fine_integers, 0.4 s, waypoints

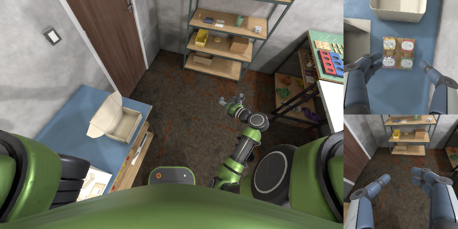R 524 -330 1082, 85 -11 -51, -13 -99 0, 45, tips 0 -31 145, 12 30 146, -12 30 146. L 92 830 1115, -32 12 -94, 35 94 0, 79, tips 0 49 146, 12 -47 147, -12 -48 147. Base. Head 0 62. Camera 96 2 1696, 47 0 -88, 0 -100 0
52433,-32992,108158,26628,-1698,15241,4459,0,-3143,14530,1151,3048,14605,-1152,3004,14635,9183,82966,111521,-4926,-27516,-816,7936,0,4897,14555,1152,-4744,14684,-1152,-4753,14691,0,0,0,5,10809

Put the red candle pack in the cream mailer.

52439,-32983,108161,26638,-1708,15244,4472,0,-3130,14531,1151,3090,14604,-1151,2980,14634,6041,87689,98186,-5327,-28647,-696,9572,0,5697,14555,1151,-5644,14684,-1151,-5553,14691,-9,26,-4,2,10809
